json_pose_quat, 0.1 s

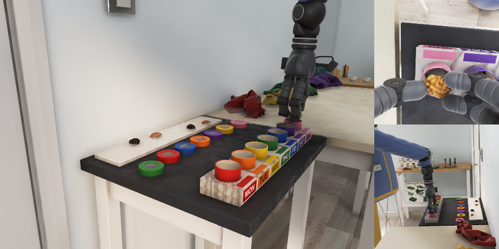R 648 -152 65, 3 1 -100, -40 92 0, 20, tips 0 -24 159, 15 19 160, -15 18 160. Camera 122 525 274, 81 -51 -28, -53 -85 1
{"arm": {"position": [0.648, -0.152, 0.065], "rotation": [0.017, -0.202, 0.979, 0.001], "gripper": 0.020, "thumb": [0.000, -0.024, 0.159], "index": [0.015, 0.019, 0.160], "middle": [-0.015, 0.018, 0.160]}}

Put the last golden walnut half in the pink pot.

{"arm": {"position": [0.649, -0.153, 0.061], "gripper": 0.005, "thumb": [0.000, -0.020, 0.158], "index": [0.015, 0.016, 0.158], "middle": [-0.015, 0.015, 0.159]}}
